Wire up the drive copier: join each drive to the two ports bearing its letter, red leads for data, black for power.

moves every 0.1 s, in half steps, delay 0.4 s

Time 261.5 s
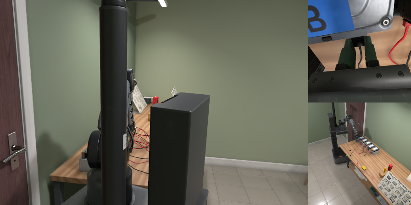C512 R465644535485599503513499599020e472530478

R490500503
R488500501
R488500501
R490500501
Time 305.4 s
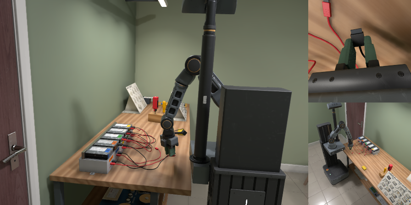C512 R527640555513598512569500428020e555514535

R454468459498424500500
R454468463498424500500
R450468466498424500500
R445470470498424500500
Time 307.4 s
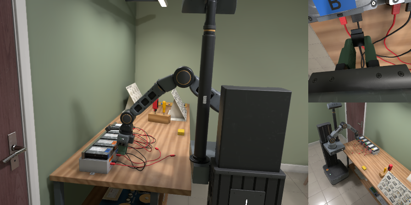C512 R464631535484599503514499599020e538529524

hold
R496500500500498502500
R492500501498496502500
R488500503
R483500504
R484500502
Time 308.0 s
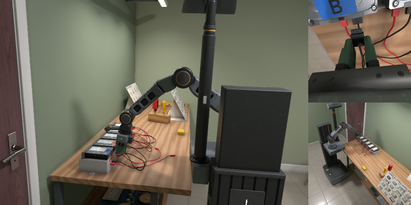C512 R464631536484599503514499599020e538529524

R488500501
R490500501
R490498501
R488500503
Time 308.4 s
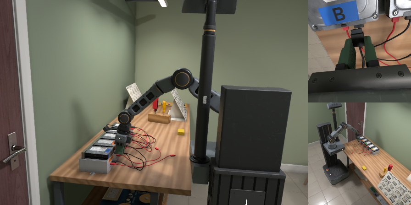C512 R461631536483599502512500599020e536532525

R484500502
R488500501
hold
hold
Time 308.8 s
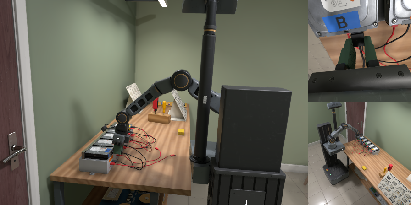C512 R459631536484599502512500599020e535533525

R488500501
R486500502
hold
hold
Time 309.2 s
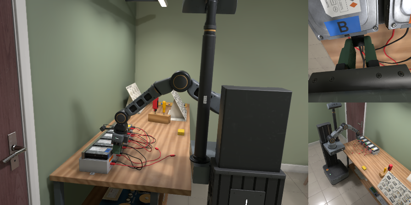C512 R458631536484599502512500599020e535534525

R492502501
R496502500
R502500498
R504500498
R506500499
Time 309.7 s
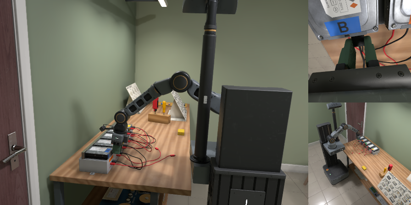C512 R458631536484599502512500599020e535534525

hold
hold
R506500499500498498510
R506500499500498498505
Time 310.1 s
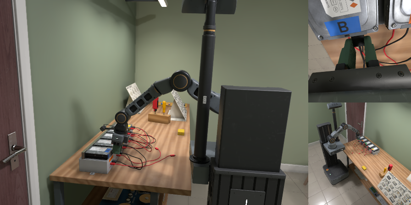C512 R458631536483598502512500599020e535533525

hold
hold
R500494500
R502484500
R512466497500506500503
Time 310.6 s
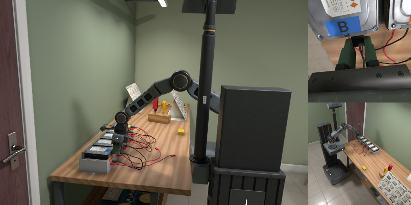C512 R458631536483599502511500599027e535533525

R527446497500516500500
R546448505500530500500
R568466524500550500500
R578488537500564500500
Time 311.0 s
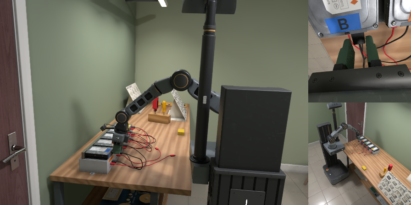C512 R459629536483599502512500599025e537530525

R575504545500570500500
R569514546500572500500
R565516546500574498500
R562516543500574498500
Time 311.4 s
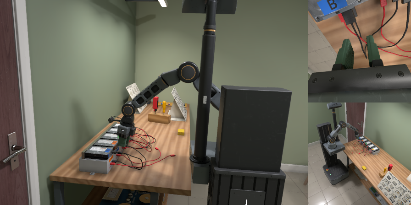C512 R471620539484598507540500591028e547519525

R560516541500574500500
R560514539500574500500
R560514537500574500500
R560514537500576498500
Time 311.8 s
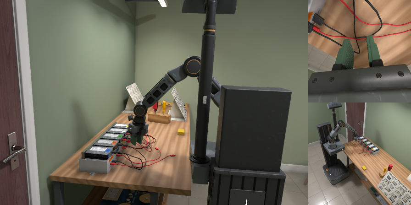C512 R486622549490599514582500557028e551515528

R558514539502576498500
R560514539502574500500
R562514539500574500500
R562514539500574500500
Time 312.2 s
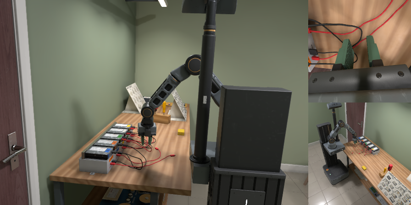C512 R499626558499599517600500504028e554514532

R564516541500572500500
R568518542500572500500
R573522545500570498500
R564532541500562498500
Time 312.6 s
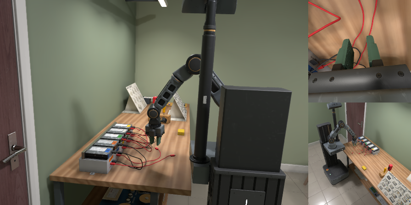C512 R512629567509599515586500449028e556514538

R549544532500548500500
R530544518502530500500
R511536505502512500500
R502522500
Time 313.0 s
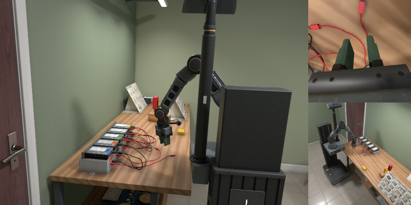C512 R527634576515599508548499412028e559515546

R498508500500500500500
R500500500
hold
hold
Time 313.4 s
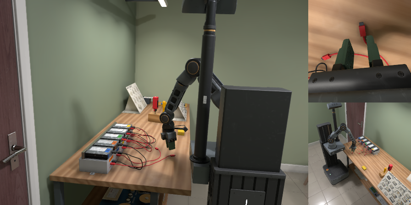C512 R532642580516599505530500405028e557520551

R500506498500500500492
R500512496
R501520494
R501528494
R501532494
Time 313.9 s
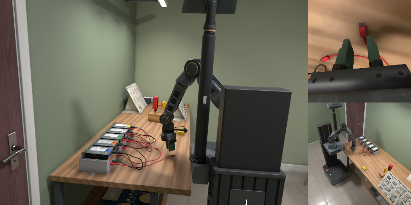C512 R532643580516599505530500405028e557520551

R500532496
R500524498
R500514500
R500506500
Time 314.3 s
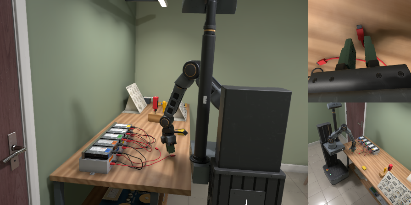C512 R532648579517598505530500405020e554524552

hold
hold
R500502500500500498480
hold
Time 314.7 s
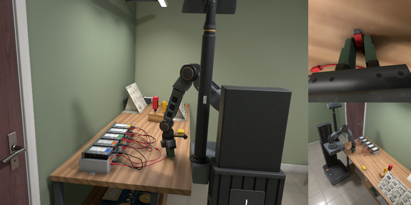C512 R532652578516599505530500405020e552526554

R500502500500500500500
hold
hold
hold
hold
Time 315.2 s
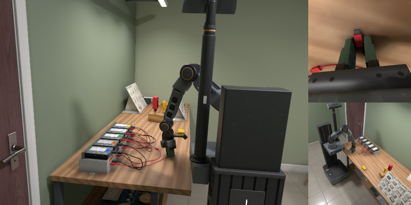C512 R532652578517598505530500405016e552526554

hold
R500490500
R496476500500498500500
R488454499500488500500
R478440496500474500500
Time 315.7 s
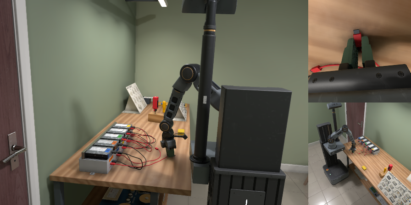C512 R532652578517598505530500405012e552526554

R469436492500454500500
R461438488500436500500
R456448481500428500500
R452460476500426498500
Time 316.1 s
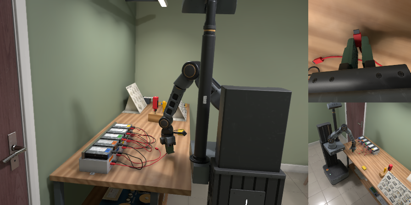C512 R530643578516598507539500408012e555520549

R452468476498424498500
R453474474498424500500
R453476474500424502500
R453480474500424500500
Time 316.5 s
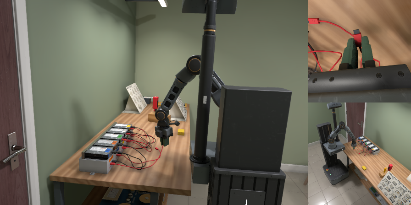C512 R520632574511598515580500440012e558514541

R453480474500424500500
R453482474500424500500
R453484473500424500500
R451486474498424500500
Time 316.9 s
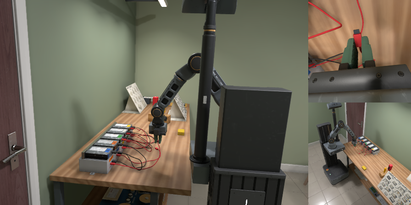C512 R510627568502598518600499494012e558512536

R449488474498424500500
R447490474500424500500
R441492473500424500500
R436498475500424500500
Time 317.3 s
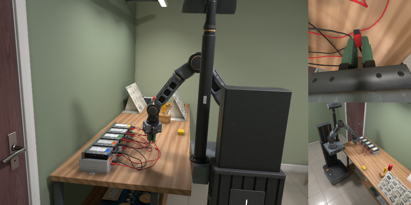C512 R499623562492598516587499550012e557512533

R430514478500426502500
R425528483500434502500
R430542494500458500500
R439546503500484500500
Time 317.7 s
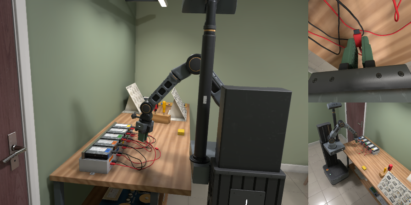C512 R486621556485598509546499589012e553515532

R455532507
R471512505
R484500502
R492500503
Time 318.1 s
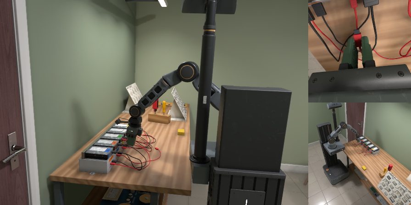C512 R471629554483598503515499599012e542526533

R498500502
hold
hold
hold
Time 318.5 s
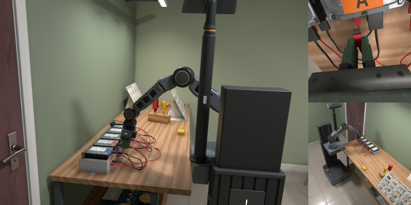C512 R466631555483598503515499599012e539530534

R496500502500496500500
R492500503500492500500
R488502503
R486502502
R488500503
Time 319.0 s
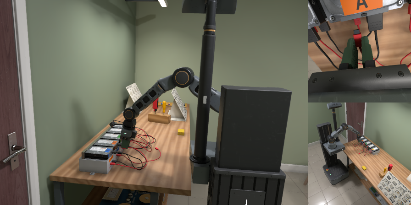C512 R466631555482598503514499599012e539530534

R490500503
R490498501
R490500501
R488500501
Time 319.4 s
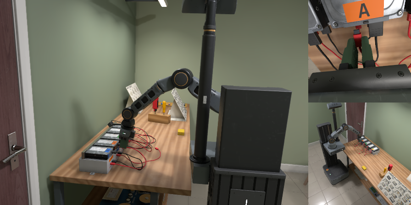C512 R463631556483598503511499599012e538532534

R486500502
hold
R490500501
hold
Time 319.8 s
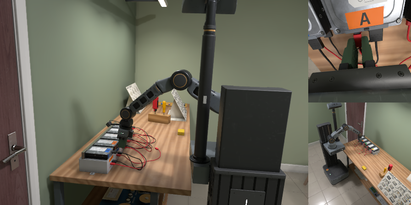C512 R462631556483598503511499599012e537534535

hold
R488500503
R484500502
hold
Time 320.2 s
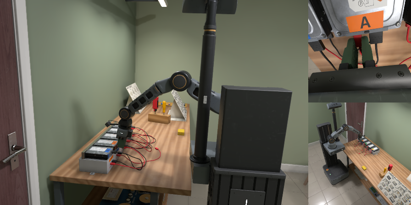C512 R461631556483599503511499599012e536535535

R486500502500498504500
hold
hold
R492500501
R496500500
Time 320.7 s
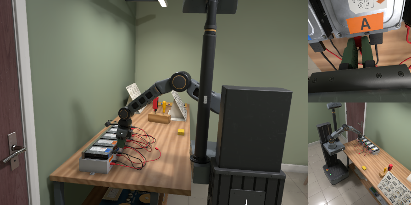C512 R460631556484599502511499599012e536535535

R502500500
R504500498
R504500498500500500500
hold
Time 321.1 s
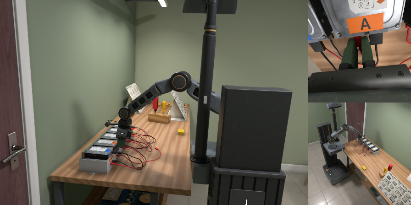C512 R460631556483599502511500599012e536535535

hold
R504500498500500498510
R504500498500500498505
hold
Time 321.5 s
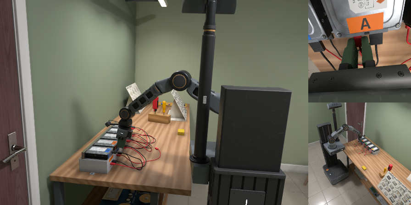C512 R460631556482598503511499599012e537534535

hold
hold
hold
R502494500
R504482498
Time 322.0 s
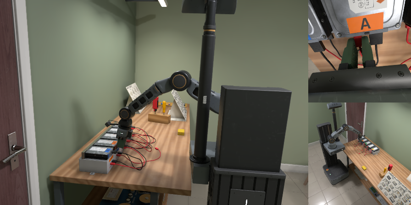C512 R461631556482598503511499599017e537534535

R512466497500502500511
R527448497500506500500
R549450514500514500500
R572472540500526500500
